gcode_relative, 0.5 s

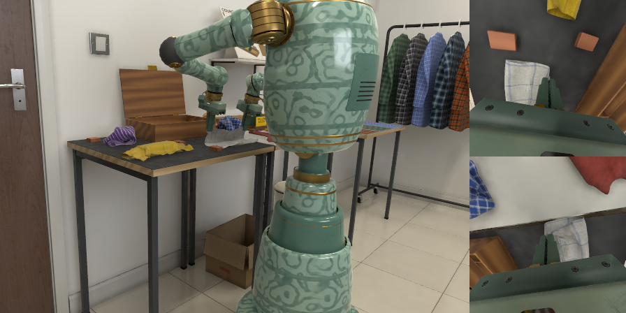R 447 -163 859, 24 3 -97, -97 1 -24, 2. L 457 52 873, 19 -4 -98, 98 0 19, 2. Base. Camera -597 1108 1094, 64 -74 -22, -75 -66 4

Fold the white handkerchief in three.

T1 G91 G1 X-24.2 Y0.9 Z-7.5 A-0.1 B-12.0 C0.1 S2.9
T2 G91 G1 X-34.1 Y0.0 Z-9.5 A-0.1 B-13.4 C0.1 S2.8
